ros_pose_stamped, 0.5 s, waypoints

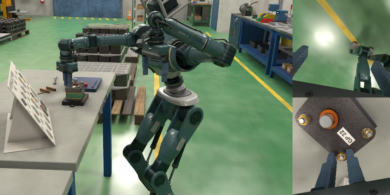R 527 -164 111, 0 0 -100, -49 87 0, 18. L 351 438 294, 0 1 -100, 12 -99 -1, 110. Base. Camera 970 1476 623, -46 -82 -33, -88 48 3
right_pose: {position: {x: 0.5268, y: -0.1636, z: 0.1114}, orientation: {x: 0.256, y: -0.967, z: 0.000, w: 0.002}}
right_gripper: {position: 0.0185}
left_pose: {position: {x: 0.3506, y: 0.4376, z: 0.2939}, orientation: {x: -0.998, y: -0.060, z: 0.002, w: 0.007}}
left_gripper: {position: 0.1100}
base: {forward: 0.0000, left: 0.0000, turn_left: 0.000}

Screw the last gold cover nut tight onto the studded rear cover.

right_pose: {position: {x: 0.5266, y: -0.1635, z: 0.1114}, orientation: {x: 0.256, y: -0.967, z: 0.000, w: 0.001}}
right_gripper: {position: 0.0013}
